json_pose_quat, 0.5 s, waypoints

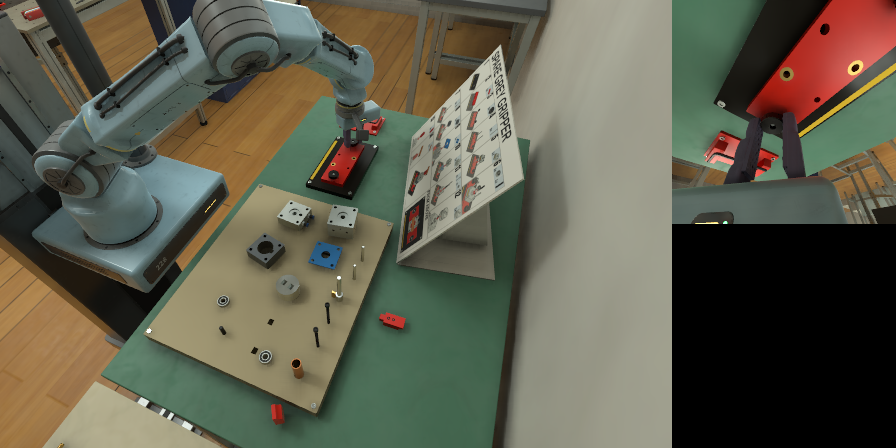R 443 407 16, 0 0 -100, -61 -79 0, 24. Base. Camera 712 -303 602, -26 58 -77, 92 38 -2
{"arm": {"position": [0.443, 0.407, 0.016], "rotation": [0.001, -0.946, 0.324, 0.001], "gripper": 0.024}, "base": [0.000, 0.000, 0.000]}

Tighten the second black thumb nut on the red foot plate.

{"arm": {"position": [0.439, 0.417, 0.017], "rotation": [0.002, -0.664, 0.748, 0.002], "gripper": 0.000}}
